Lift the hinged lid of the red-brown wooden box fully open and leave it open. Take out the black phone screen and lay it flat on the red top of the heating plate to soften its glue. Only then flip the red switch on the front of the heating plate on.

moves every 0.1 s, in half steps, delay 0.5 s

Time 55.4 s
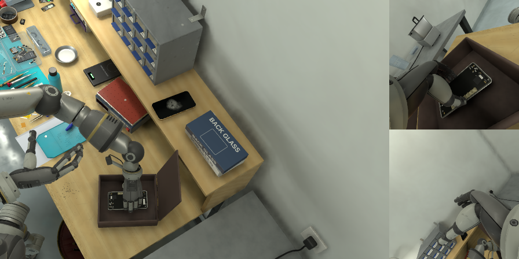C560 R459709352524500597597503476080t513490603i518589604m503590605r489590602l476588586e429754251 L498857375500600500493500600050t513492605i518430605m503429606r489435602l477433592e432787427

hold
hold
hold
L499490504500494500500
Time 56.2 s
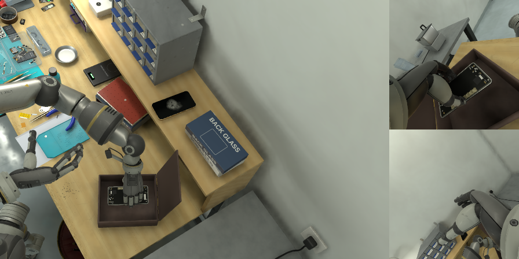C560 R459709352524500597597503476080t513490603i518589604m503590605r489590602l476588586e429754251 L498847375500600500493500600050t513492605i518430606m503428606r489435602l477433592e432784431

L495494533498464499500
L495494533500464500500
L494494532500464500500
L492494533500464500500
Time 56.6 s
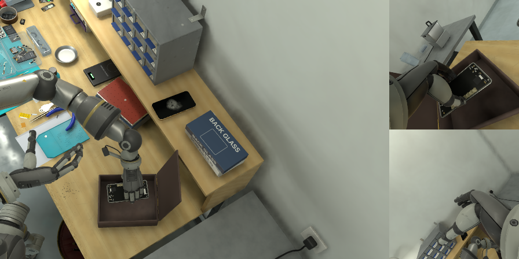C560 R459709352524500597597503476080t513490603i518589604m503590605r489590602l476588586e429754251 L498844378500600500481499598050t513492605i518430606m503428606r489435602l477433592e429782434

L494496534500464500500
L494496534500464500500
L494496534500464500500
L495494537500464500500
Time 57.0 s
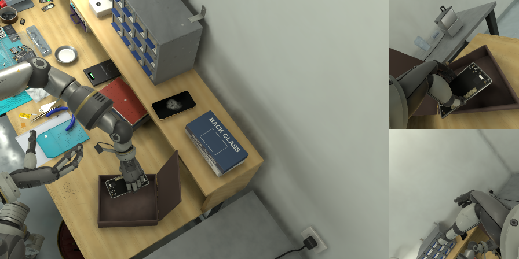C560 R459709352524500597597503476080t513490603i518589604m503590605r489590602l476588586e429754251 L496843386500600500452500587050t513492605i518430606m503428606r489435602l477433592e422777444

L495494540500464500500
L494496542500462500500
L493498543500462500500
L494498546500464500500
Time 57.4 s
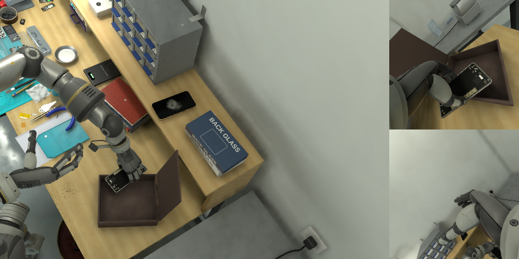C560 R459709352524500597597503476080t513490603i518589604m503590605r489590602l476588586e429754251 L495842394500600500430500571050t513492605i518430606m503428606r489435602l477433592e417773450

L494498549500464500500
L493498551500464500500
L492498552500462500500
L491500554500462500500
